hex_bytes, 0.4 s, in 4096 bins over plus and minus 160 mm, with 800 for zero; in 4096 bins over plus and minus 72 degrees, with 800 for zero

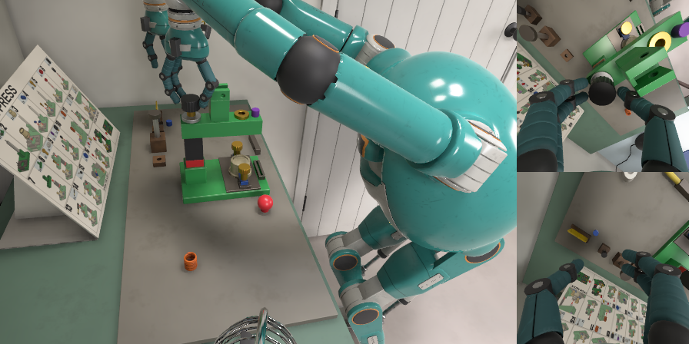R -234 392 960, 0 100 0, 76 0 -65, 55, tips 0 -37 145, 12 35 147, -12 36 146. L -123 356 714, 1 100 1, 90 0 -44, 42, tips 0 30 146, 12 -29 146, -12 -29 147. Base. Camera 599, 3 61 80, 100 -5 0

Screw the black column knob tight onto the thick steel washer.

8008008008008008008F88008008008008008008008008007FC8088067FD8018E5D808007CE80080082480780080F801800800800
